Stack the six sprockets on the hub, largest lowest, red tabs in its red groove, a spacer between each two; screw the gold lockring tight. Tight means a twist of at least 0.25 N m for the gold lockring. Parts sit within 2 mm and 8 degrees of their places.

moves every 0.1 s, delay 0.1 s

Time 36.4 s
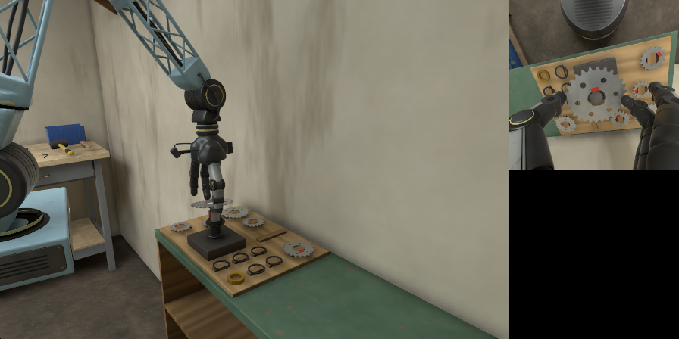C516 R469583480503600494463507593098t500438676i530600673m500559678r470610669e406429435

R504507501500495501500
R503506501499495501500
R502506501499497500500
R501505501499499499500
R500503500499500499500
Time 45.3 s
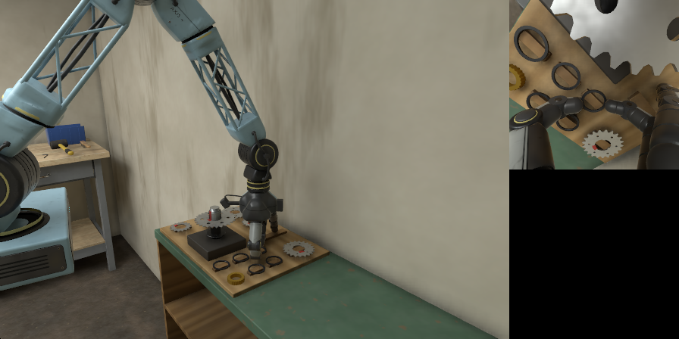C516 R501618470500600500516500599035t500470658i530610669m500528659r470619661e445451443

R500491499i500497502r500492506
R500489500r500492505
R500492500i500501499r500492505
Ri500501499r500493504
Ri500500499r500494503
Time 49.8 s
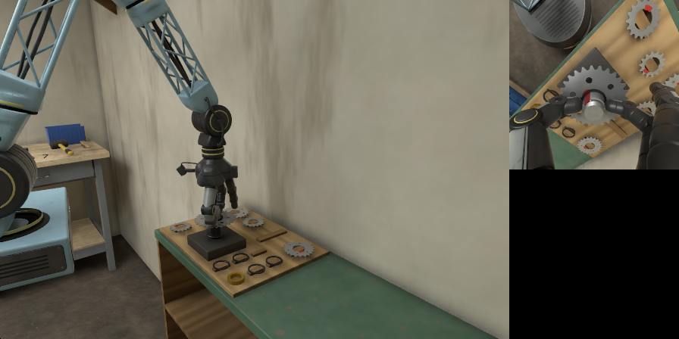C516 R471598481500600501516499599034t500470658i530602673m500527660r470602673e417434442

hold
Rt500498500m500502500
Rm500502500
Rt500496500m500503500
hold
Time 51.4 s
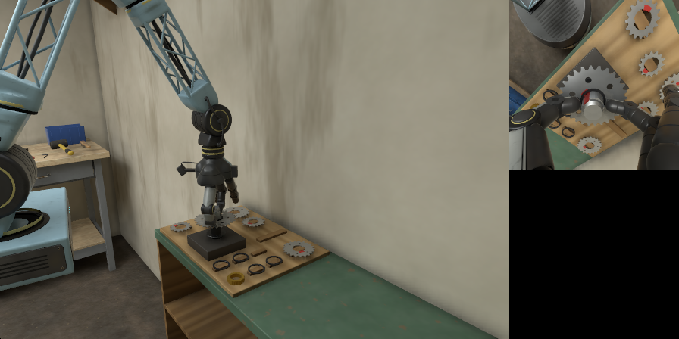C516 R471598482500600501515499599041t500466658i530620660m500530660r470621660e417434442

R495472506499493500500
R491466519499484500500t500496502m500504502
R489469533498474500500t500493507m500508507
R494481546496468501500t500491511m500509511
R501495552496465501500t500490515m500511515
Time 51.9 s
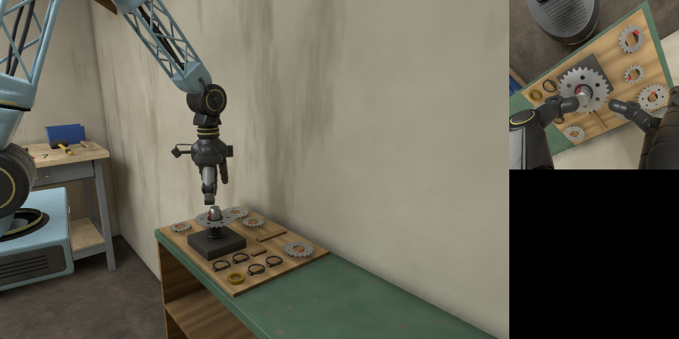C516 R467584489501600499491501600050t500462660i530624657m500535663r470625657e407430439

R510506554497463502500t500490512m500510511
R514512552497463502500t500490507m500511506
R517518550497466502500t500492502m500508502e536525533
R519522548498471501500
R520527544499480501500m500502500
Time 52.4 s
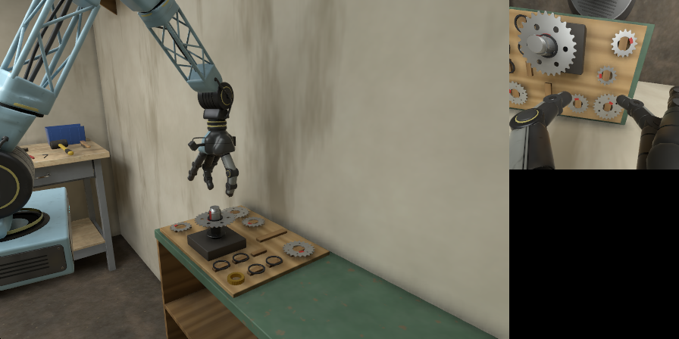C516 R472587518501600492431506572083t500446677i530624657m500552678r470625657e422440454

R520531538499489500500t500499500
R518533529500495499500t500499500
R512532520501499499500
R507526510
R503519503
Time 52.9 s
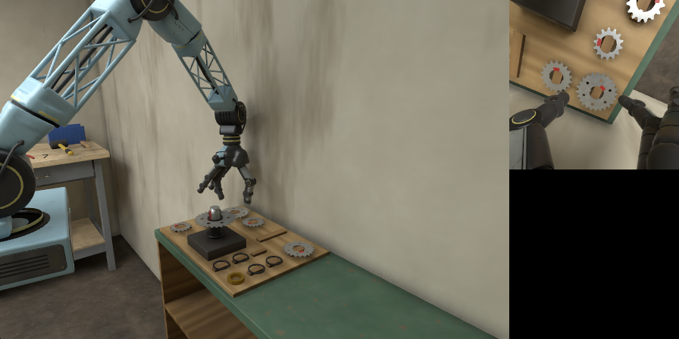C516 R480603537501599489417507555088t500444676i530624657m500554678r470625657e438456470

R501510501
hold
R500500499
hold
hold
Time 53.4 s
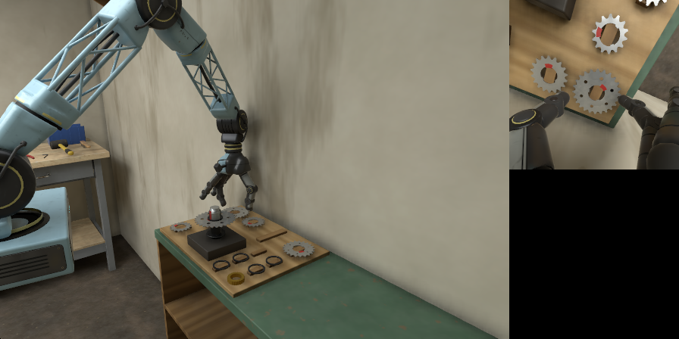C516 R481609538502600490417507555088t500444676i530624657m500554678r470625657e440459472

hold
R500503500
R501507500
R501509500
R500508500
R500506500
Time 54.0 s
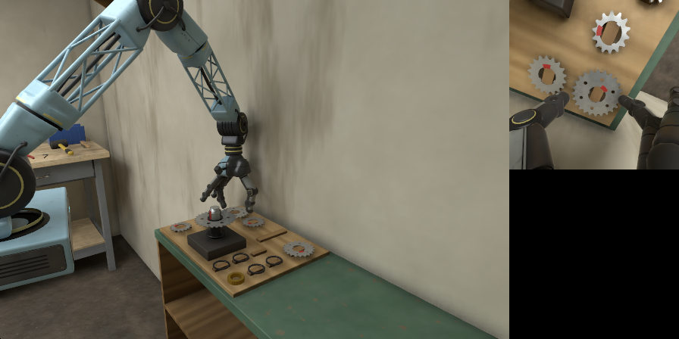C516 R482611538502600490417507555088t500444676i530624657m500554678r470625657e441460473

R500504500
R500503500
R500503500
hold
hold
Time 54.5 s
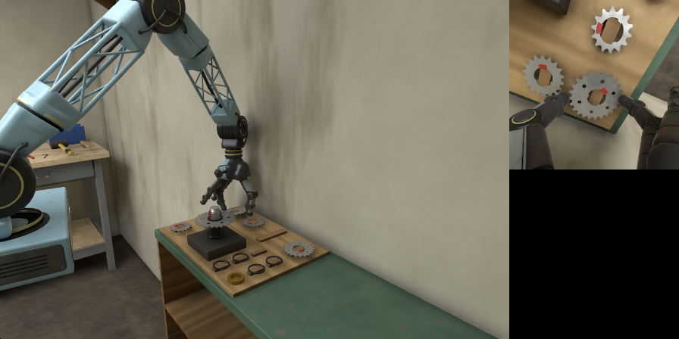C516 R481614538502600491417507555088t500443676i530624657m500554678r470625657e441462474

Rt500501500m500498500
Rt500504500m500495500
R500500499
Rt500500499m500498501
R500500500t500502500i500497503m500495500r500498502
Rt500504500i500493506m500493500r500493506
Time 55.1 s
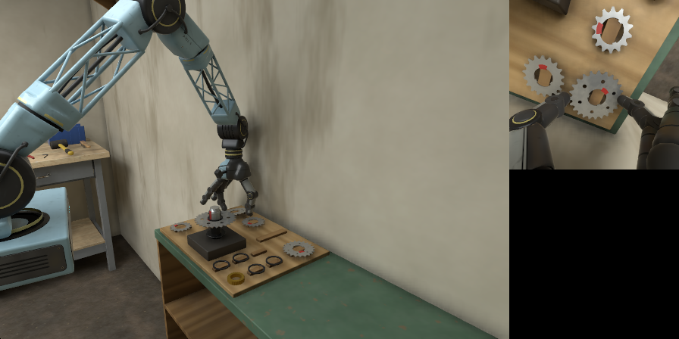C516 R482614538502600491417506555085t500445676i530624657m500552678r470625657e442462474

Rt500506500m500491500r500492506
Ri500492506r500492506
Ri500492506r500492506
Ri500492506r500492505
Ri500492505r500492505
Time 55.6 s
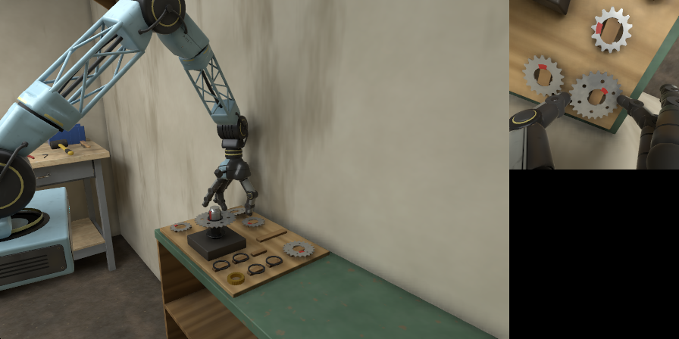C516 R481614538502600491417506555083t500445676i530614666m500552678r470614666e442462474

R500499500i500493504r500492505
R500497500i500494503r500492505
R500495500i500494503m500491499r500493504
R500492500i500494503
R500489500
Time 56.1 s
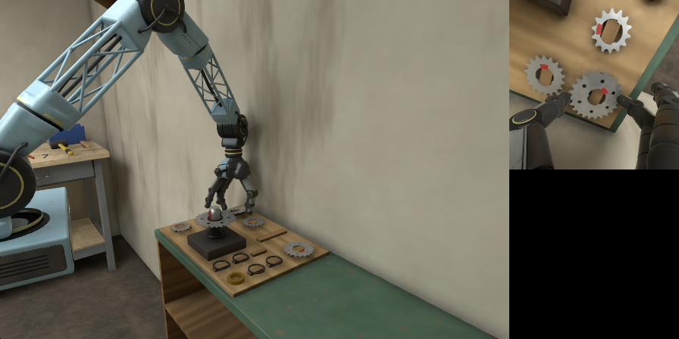C516 R481612538502600491417507555083t500445676i530603672m500551679r470602673e441461474

R500487499
R500491499
hold
hold
R499485497500499500500
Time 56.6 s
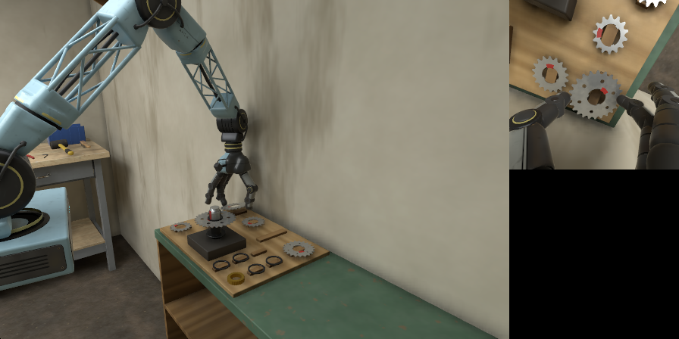C516 R482608538502600491417507555083t500445676i530600674m500551678r470601673e440459472

R498470490500497500500
R495462478501494500500
R493463466502491501500
R491467457502489501500
R490472451501488501500
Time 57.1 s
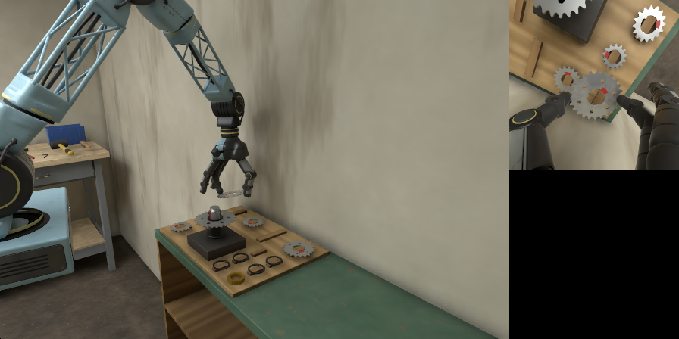C516 R480592527503600493411506546083t500445676i530600674m500551678r470601673e433448460

R489479448501488501500
R489484447502488501500
R489488446502488501500
R489491446501489501500
R491495452501491501500
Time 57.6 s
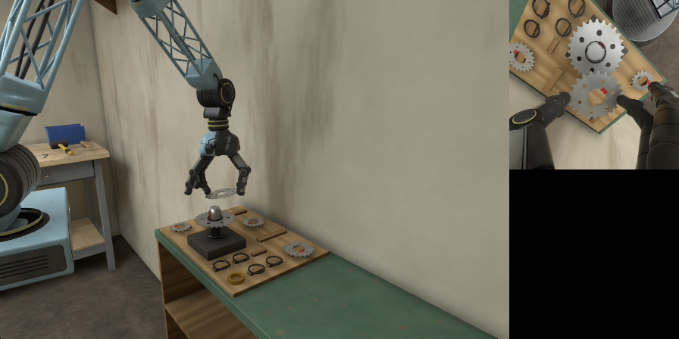C516 R474582498504600497403504524083t500445676i530600674m500551678r470601673e419434438

R492499460500493500500
R494504470500496500500
R496507481
R498505490
hold
